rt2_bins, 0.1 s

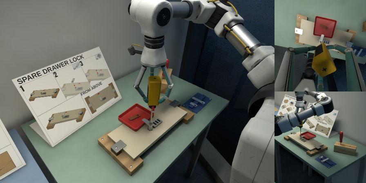R 406 -13 218, -4 -4 -100, -26 -97 5, 42, tips 0 -23 198, 25 16 199, -25 16 199. Base. Camera 83 406 625, 56 -59 -58, -71 -71 3

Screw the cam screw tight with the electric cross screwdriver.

0 128 128 128 128 128 128 195 128 128 128 128 128 128 128 128 128 128 128 128
